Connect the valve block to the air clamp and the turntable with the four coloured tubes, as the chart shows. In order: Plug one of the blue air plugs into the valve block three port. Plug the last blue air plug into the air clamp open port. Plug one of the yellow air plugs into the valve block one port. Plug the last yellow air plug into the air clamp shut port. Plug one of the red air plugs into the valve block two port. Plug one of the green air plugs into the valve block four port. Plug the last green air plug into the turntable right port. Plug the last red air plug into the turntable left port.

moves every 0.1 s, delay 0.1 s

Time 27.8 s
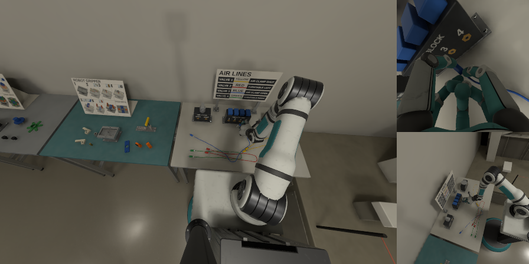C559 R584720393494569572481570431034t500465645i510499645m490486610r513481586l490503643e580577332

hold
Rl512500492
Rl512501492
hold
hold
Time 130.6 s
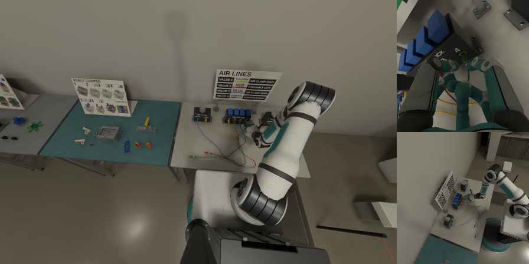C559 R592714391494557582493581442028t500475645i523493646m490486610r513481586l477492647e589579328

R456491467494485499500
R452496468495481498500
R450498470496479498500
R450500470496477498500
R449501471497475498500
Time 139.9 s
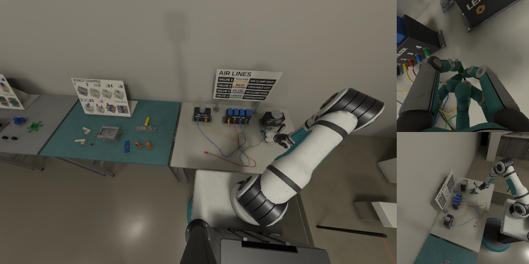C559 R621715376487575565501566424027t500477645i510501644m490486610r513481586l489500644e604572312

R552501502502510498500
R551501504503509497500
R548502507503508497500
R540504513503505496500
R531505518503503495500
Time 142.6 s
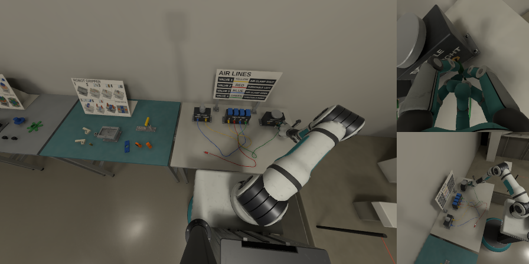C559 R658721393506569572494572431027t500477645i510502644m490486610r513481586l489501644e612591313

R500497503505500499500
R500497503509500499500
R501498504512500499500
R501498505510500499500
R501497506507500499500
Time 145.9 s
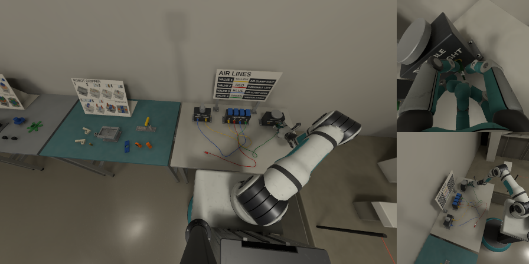C559 R658721394507556583495583445027t500477645i520495645m490486610r513481586l479494644e615597312

Ri501499501
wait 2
R498491491500501501500t500499501
R495482483499501501500t500498501
R485478476497500502500t500497501
R472480472496497502500t500498501
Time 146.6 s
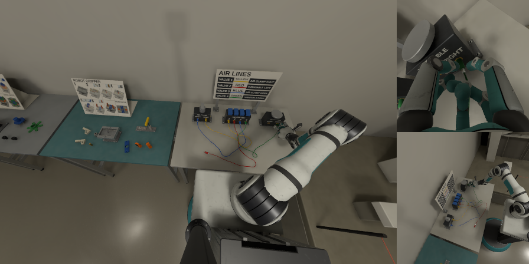C559 R657718390507556582494583444028t500476646i524493647m490486610r513481586l476492646e615592310

R458485473495494501500
R449491476495491501500
R445495478495488501500
R444497479495486500500
R443498479495484499500
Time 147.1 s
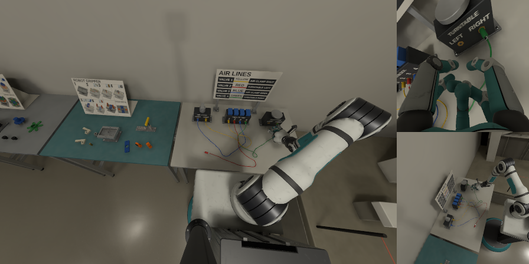C559 R635711377497563578500578437029t500473647i524493647m490486610r513481586l476492646e610576307

R443499480496483498500
R443501480497482498500
R443502480498481499500
R444502480498481499500
R444502480498480498500
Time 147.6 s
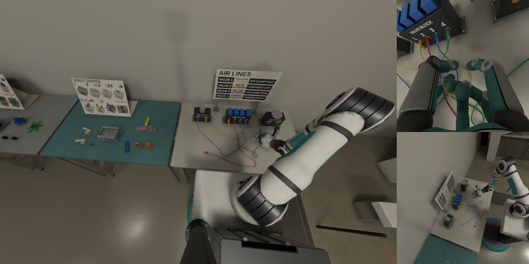C559 R604712366476569569522573435029t500473647i524493647m490486610r513481586l476492646e604569309

R444504480499479499500
R444506481500479500500
R445506481500478500500
R445506481500478500500
R445507481500478500500
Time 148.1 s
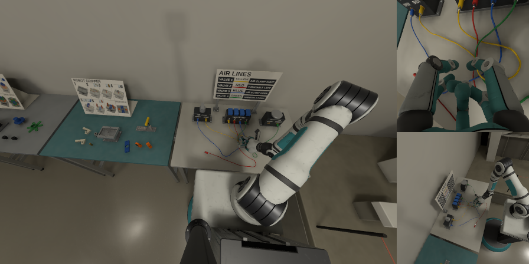C559 R574714356454571554547571447029t500473647i524493647m490486610r513481586l476492646e597569316

R445508480500478501500
R448508481501478501500
R451507482501480501500
R456506484500483502500
R463505487499486502500
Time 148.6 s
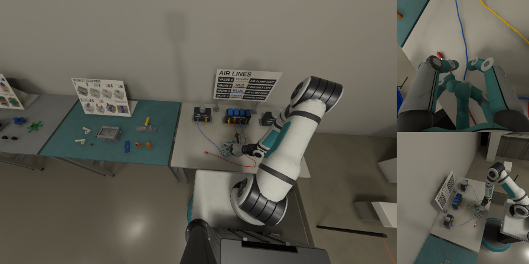C559 R545719346436570532564571471029t500473647i524493647m490486610r513481586l476492646e585573327

R471503490499489501500
R478502492499492501500
R488501494
R497500497500499500500
hold
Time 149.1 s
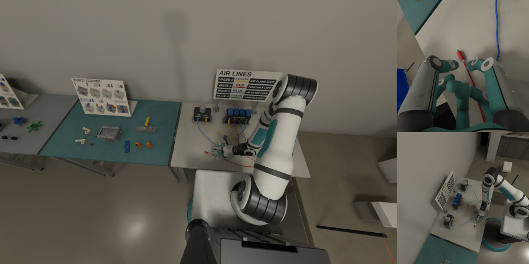C559 R530721341430569519567572481029t500473647i524493647m490486610r513481586l476492646e576576333

hold
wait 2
R501500500
R502500500
hold
hold
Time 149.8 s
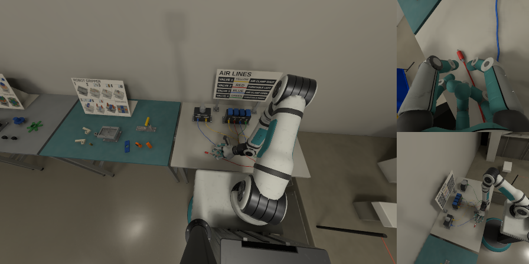C559 R530721341431569519567572481029t500473647i524493647m490486610r513481586l476492646e576576333

hold
R492506501
R484512503
R480518505
R480520505
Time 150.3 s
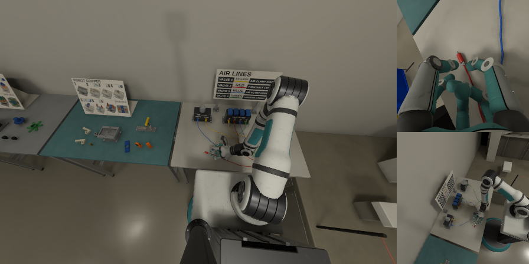C559 R526725342431569519567572481029t500473647i524493647m490486610r513481586l476492646e573579336

R485519503
R491515502
R497508500
R500502499
hold
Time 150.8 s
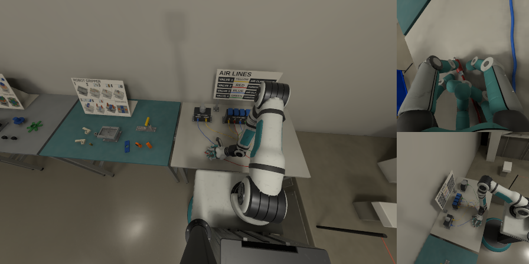C559 R520733344431569519567572481029t500473647i523491647m490486610r513481586l477492646e566588341

Ri500503500l501502501
R500499499i500504500
R500498499i500505500l501503501
R500497499l500503501
Rl500503500
R501501499l499501499
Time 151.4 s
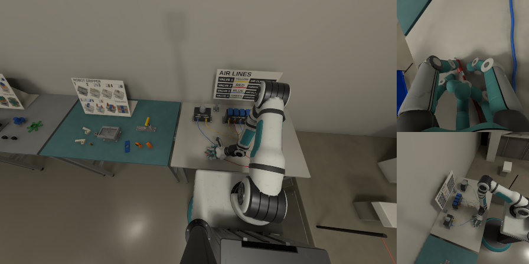C559 R520732344431569519567572481029t500473647i523495647m490486610r513481586l477494648e566587341

Ri499499500l499499498
Ri499497500l499498498
Ri500497500l499497498
Ri501497500l500499500
Ri493502500l507502500
Ri492504499l507503501
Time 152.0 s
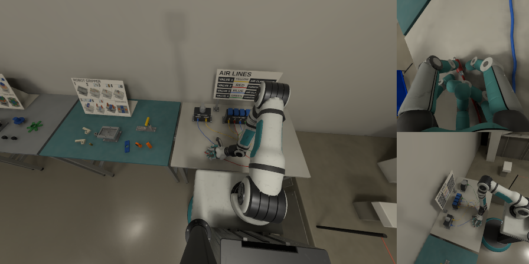C559 R520733344431569519567572481029t500473647i523491647m490486610r513481586l476491645e566588341

Ri491505498l507503500
Ri490506496l508504499
Ri490508495l508505498
Ri490509494l509506497
Rt500501499i490509493
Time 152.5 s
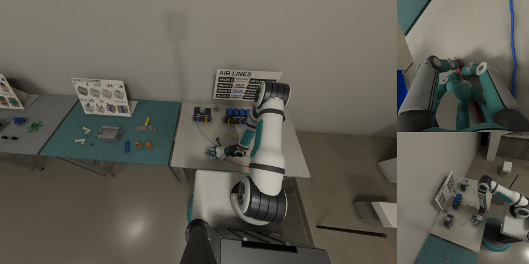C559 R520732344431569519567572481029t500473647i510496644m490486610r513481586l486494646e566588341

Rt500502498i490508493
Rt500503498
hold
hold
R501490499501500500500
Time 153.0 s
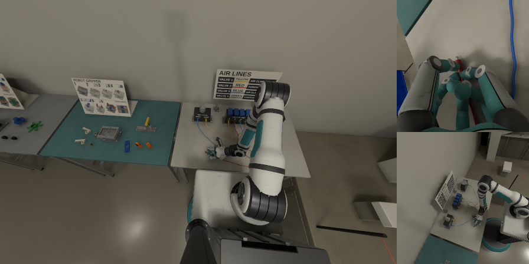C559 R520732344430569519567572481027t500476645i506500641m490486610r513481586l488496646e566587341

R502478500502500499500
R507467505503503499500i494501496l506500497
R514463512503507498500i494500496
R526471522502511498500i493501496
R535482530502513498500i493502495l505501497
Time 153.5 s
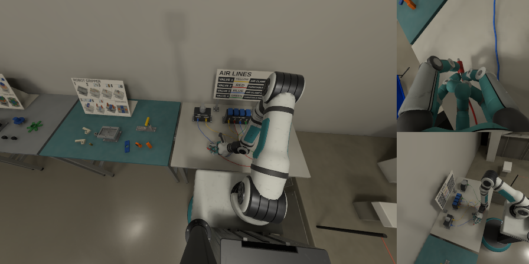C559 R525718348434570527567571479027t500476644i504505640m490486610r513481586l488498646e567574336

R540490534501515498500l505502497
R542493533501516498500i493501496
R545495528500517499500
R548497523499519499500
R550498518498520500500
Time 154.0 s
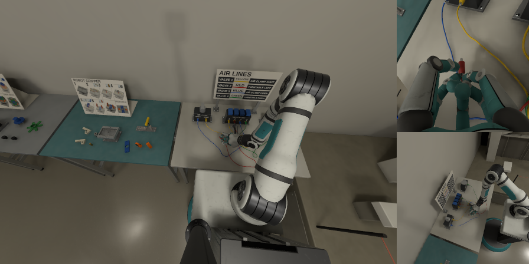C559 R548714365447572545560570461027t500476644i503508639m490486610r513481586l488498646e576568328

R551499514497520500500
R553500511497521500500
R553499509497521501500
R553500506497521501500
R553500505498520501500
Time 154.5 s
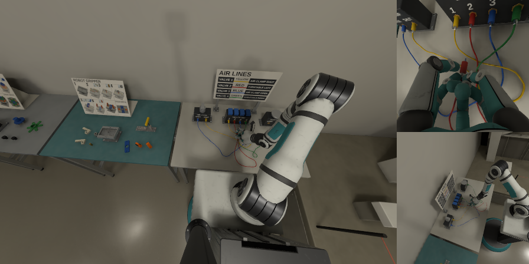C559 R573714372463574557542568439027t500476644i502509639m490486610r513481586l488497645e587567322

R553501504498520502500
R554500503499520502500
R554501502499519501500
R553501502499518501500
R551501504501516500500
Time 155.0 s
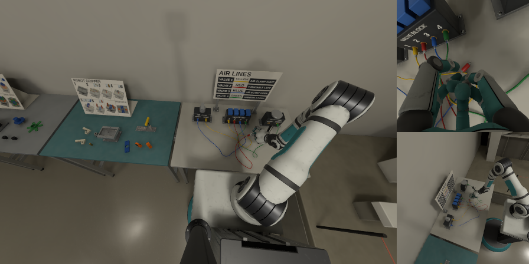C559 R606715375485575565511566426027t500476644i498508636m490486610r513481586l491498644e597569316

R532500503501510499500
R510500500
hold
R499499499500500500500i501493504l498498503
Ri506491503l493497500
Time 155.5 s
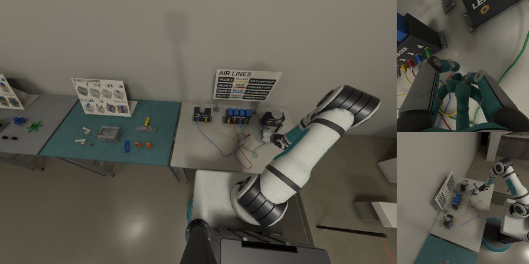C559 R618715376493574567502567426027t500476644i498508636m490486610r513481586l491498644e601571314

Rl493497500
Ri506495502l493498500
Ri509496504l491497502
Ri510496504
Ri510497504
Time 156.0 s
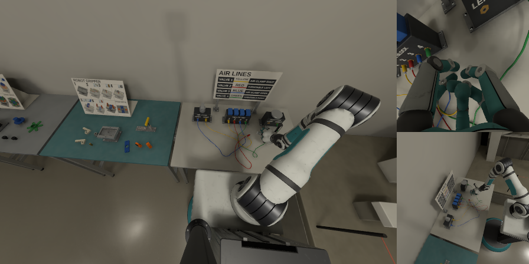C559 R618715376493574567502567426027t500476644i508497641m490486610r513481586l480494646e601571314

Ri511497503
Ri511497503l499500500
hold
hold
hold
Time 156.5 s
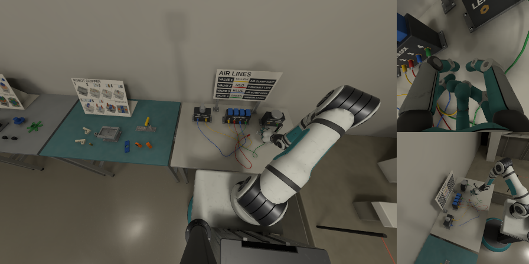C559 R618715376493574567502567426027t500476644i522493646m490486610r513481586l477493646e601571314

hold
R499499499
Rt500499501
Rt500498501
R499499499t500498502
Rt500498501
hold
R497497496499495498500
R494495493498488495500
R492494490496480491500
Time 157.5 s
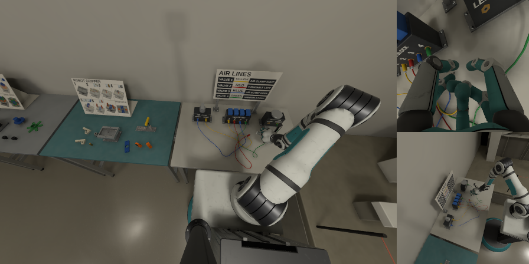C559 R617715376492575566505566425029t500474646i523493646m490486610r513481586l477493646e601571313

R491494488494473488500
R490492488494468486500
R490493488493466484500
R491493489493465483500
R491494490494464483500
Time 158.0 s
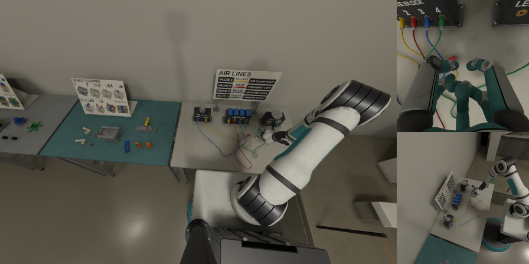C559 R612712370481584551556552435029t500474646i523493646m490486610r513481586l477493646e598565311

R491494491494463483500
R491494491494463483500
R492495492495463484500
R491495492495462486500
R491496492495462488500
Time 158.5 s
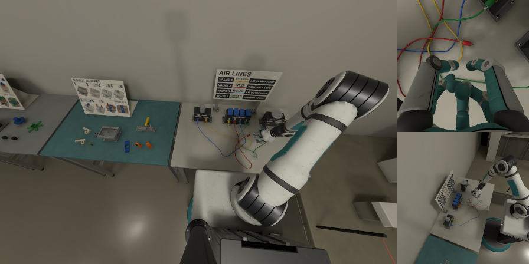C559 R608710365483595528597522487029t500474646i523493646m490486610r513481586l477493646e590559312

R491496492494462489500
R491496493494462489500
R491496493494461489500
R490498493494461489500
R489498495494462490500
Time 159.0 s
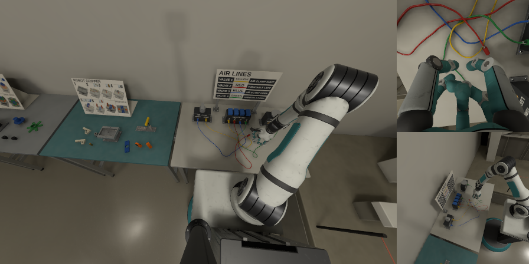C559 R603708360491599508584503554029t500474646i523493646m490486610r513481586l477493646e583556315

R489499497493462490500
R490500498493461490500
R489502499493461491500
R489502501493461491500
R490503502493461491500
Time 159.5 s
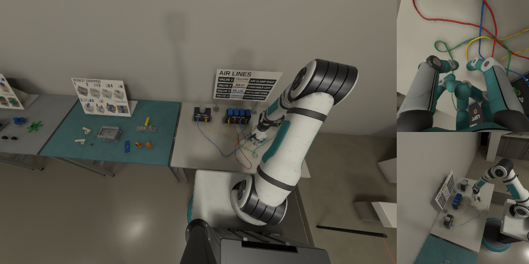C559 R598708359509599495526502597029t500474646i523493646m490486610r513481586l477493646e573555319

R491504503493462491500
R492505504492462491500
R492505505491461491500
R492506506490462490500
R493506506489463489500
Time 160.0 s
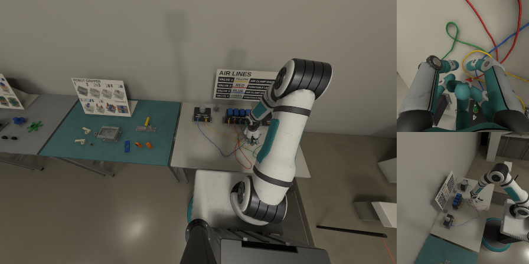C559 R594711361530595495456518588029t500474646i523493646m490486610r513481586l477493646e565558324

R493506506489464487500
R493506506489464486500
R492506506488464486500
R493506507488464485500
R493508507490465485500
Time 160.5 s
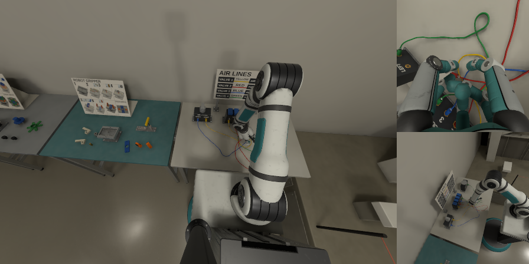C559 R590714365552585503420548535029t500474646i523493646m490486610r513481586l477493646e554564331

R493508507491466485500
R493507507492470487500
R493507507494474489500
R493508508496480492500
R493509509498487495500
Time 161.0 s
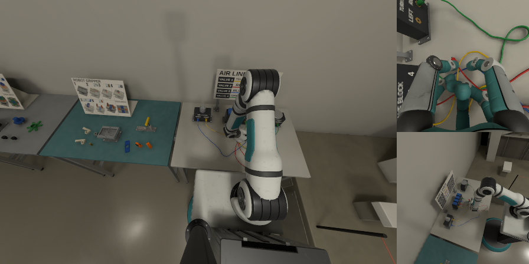C559 R587718371565572525431569478029t500474646i523493646m490486610r513481586l477493646e547573337

R495506506500493497500
R498502502
hold
hold
hold
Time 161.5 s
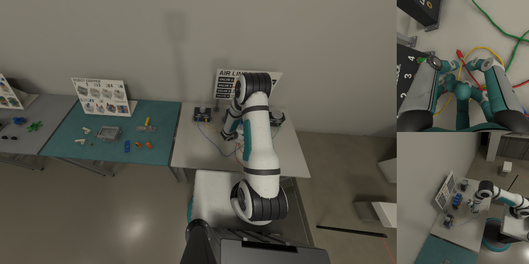C559 R584721374565569532438572469029t500474646i523493646m490486610r513481586l477493646e544577339

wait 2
R502499499
R503500499
hold
R501499499
hold
R503500500
R511503504
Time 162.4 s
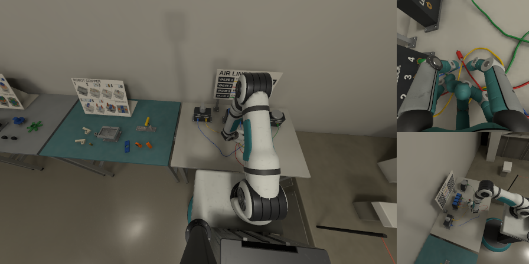C559 R585721374565569532438572469029t500474646i523493646m490486610r513481586l477493646e545577339

R519505508
R524507511500501501500
R525509512
R522513510
R517517507
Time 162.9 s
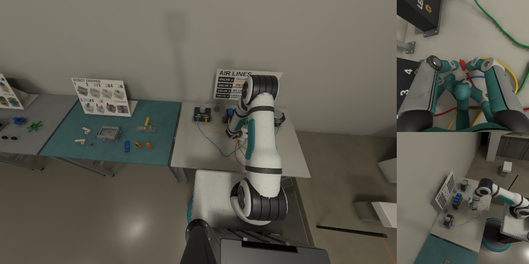C559 R593724378564570532438572469029t500474646i523493646m490486610r513481586l477493646e553580340

R511517504
R506513502
R502507500
hold
hold
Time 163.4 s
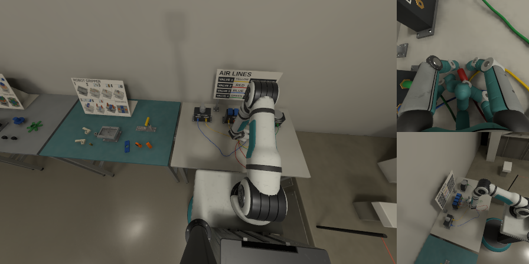C559 R599732381564570532438572469029t500474646i523493646m490486610r513481586l477493646e557588343

hold
R501499499i493502500l507502500
Ri492502500l508503499
Ri491503498l509503498
Ri489503496l511504496
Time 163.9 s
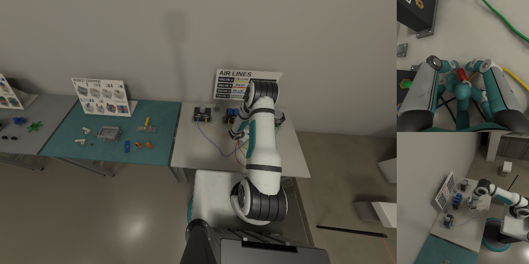C559 R599732381564570532438572469029t500474646i519494647m490486610r513481586l482494647e557588343

Ri489504496l511504496
Ri489503496l511504496
Rt500501500i488503494l512503494
Rt500502499l512503493
hold
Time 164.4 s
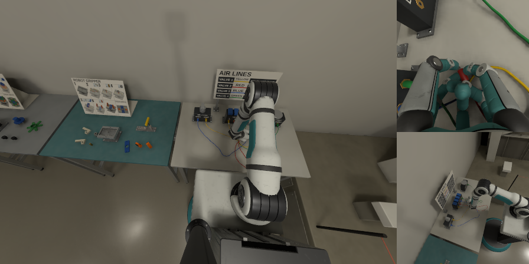C559 R599732381564570532438572469029t500474646i512497646m490486610r513481586l488497646e557588343

Rt500502499
hold
hold
R510498499
R521497498
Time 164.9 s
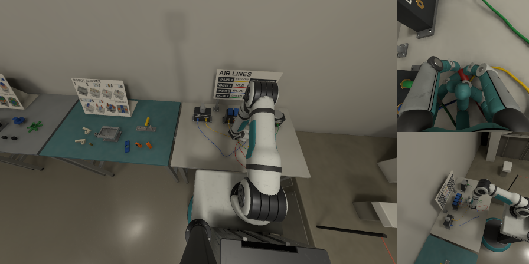C559 R600732381564570532438572469027t500476645i512497646m490486610r513481586l488497645e557588343

R527498498
R527499499
R524501499
R519502499
R511502499
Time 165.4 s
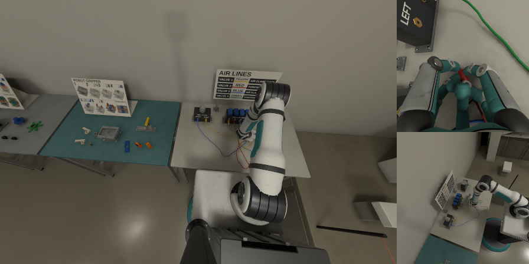C559 R613732381564570532438572469027t500476645i512498645m490486610r513481586l488498645e567588341

hold
R500501498
hold
Ri506498500l494498500
Ri507498500l493498500
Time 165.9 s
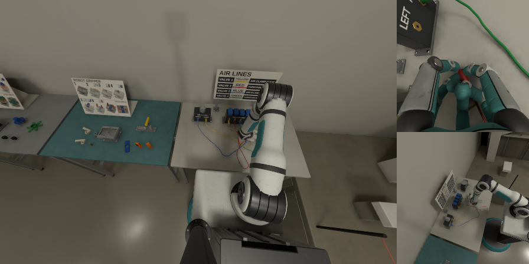C559 R614732381564569532438572469027t500476645i512498645m490486610r513481586l488498645e569588341

Ri507498500l493498500
Ri507499500l493499500
Ri507499500l493499500
Ri506498500l493498500
Ri503498501l497498501
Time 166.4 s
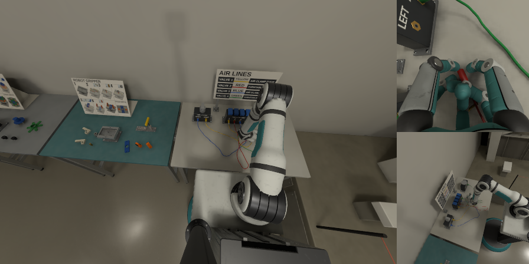C559 R614732381564570532438572469027t500476645i522495645m490486610r513481586l478495645e569589341

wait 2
Ri499499501l501499501
Rt500499500
Rt500498501
Rt500497502
R500499499
R495499497
R490499494501500500500
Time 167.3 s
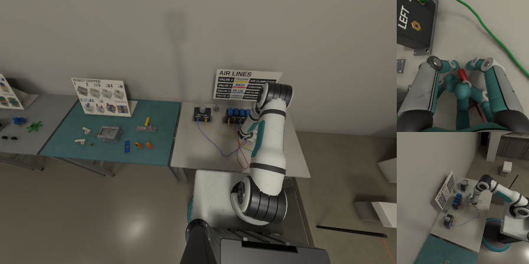C559 R614732381564570532438572469029t500474647i523492646m490486610r513481586l476492646e569589341

R488500493
R491502494
R495502497
hold
Ri500502501
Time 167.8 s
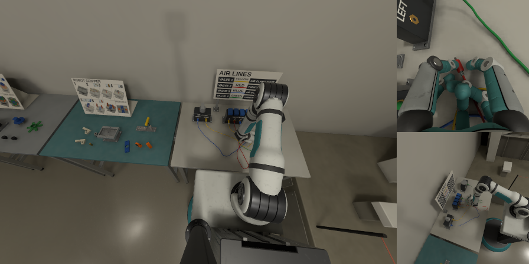C559 R609733379564569532438572470029t500473647i523491646m490486610r513481586l477492646e566589342

Ri500503501l500502501
Ri500504501l501503501
R501498499i500505500
R501497498i501506499l500504500
R501499498i501505498l500502499
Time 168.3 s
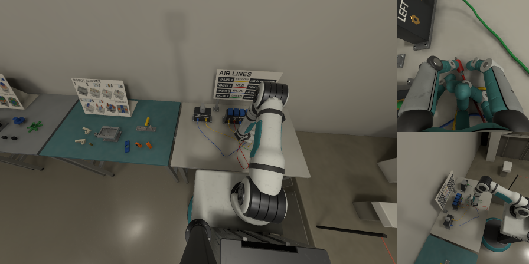C559 R609732379565569532438572470029t500473647i523494647m490486610r513481586l477494647e565588342

R501501499i501502498l500499499
Ri501499498l500497499
Ri501497499l499495499
Ri500495501l499498500
Ri500496502
